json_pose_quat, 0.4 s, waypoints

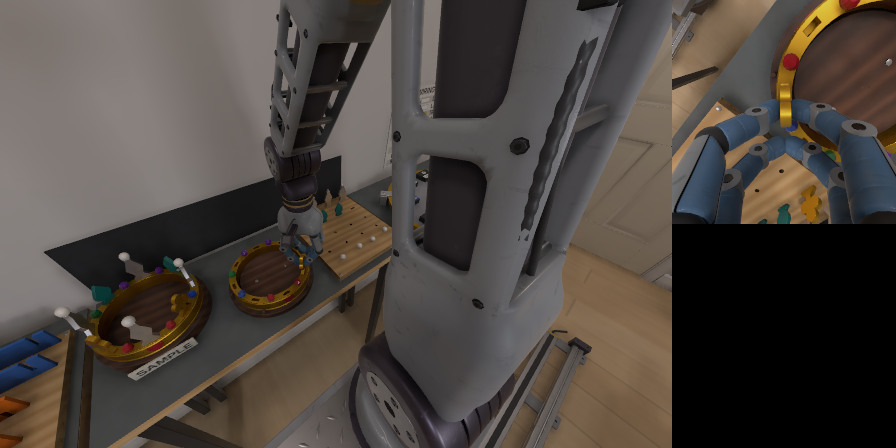R 639 -25 74, 0 0 -100, 71 71 0, 2, tips 18 -8 146, 18 11 147, -18 6 146, -18 -4 146. Camera 301 139 487, 60 -46 -65, -61 -79 0
{"arm": {"position": [0.639, -0.025, 0.074], "rotation": [0.000, 0.384, 0.923, 0.002], "gripper": 0.002, "thumb": [0.018, -0.008, 0.146], "index": [0.018, 0.011, 0.147], "middle": [-0.018, 0.006, 0.146], "ring": [-0.018, -0.004, 0.146]}}

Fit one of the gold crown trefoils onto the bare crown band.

{"arm": {"position": [0.639, -0.025, 0.067], "gripper": 0.000, "thumb": [0.018, 0.006, 0.140], "index": [0.018, -0.009, 0.138], "middle": [-0.018, -0.011, 0.137], "ring": [-0.018, 0.013, 0.136]}}
